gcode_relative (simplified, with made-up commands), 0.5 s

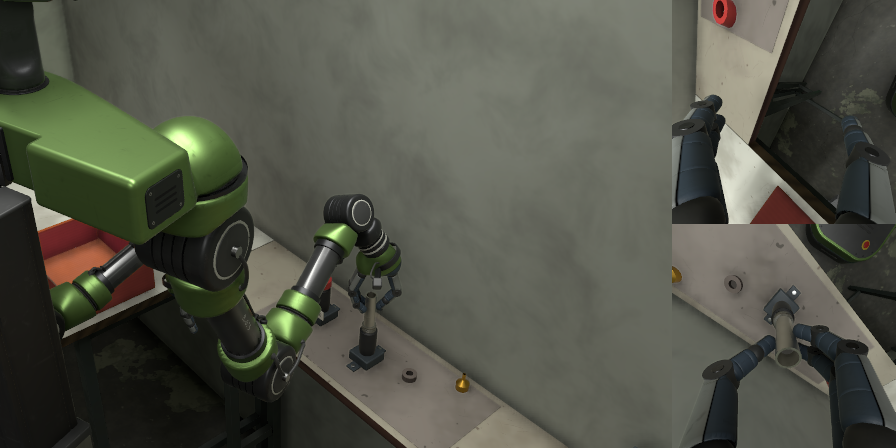R 579 -260 998, 0 6 -100, -51 86 5, 16, tips 0 -17 145, 12 18 147, -12 15 146. L 501 110 903, 52 -13 -84, -85 -4 -52, 126, tips 0 75 145, 12 -74 147, -12 -74 147. Base. Camera -566 -773 2027, 74 39 -55, 49 -87 4

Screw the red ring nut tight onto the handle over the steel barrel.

T1 G91 G1 X10.3 Y25.4 Z54.0 A-0.5 B0.0 C1.8 S64.6
T1 M100 (thumb) 0.0 -23.8 0.3
T1 M100 (index) 0.0 22.5 0.5
T1 M100 (middle) 0.0 24.7 0.3
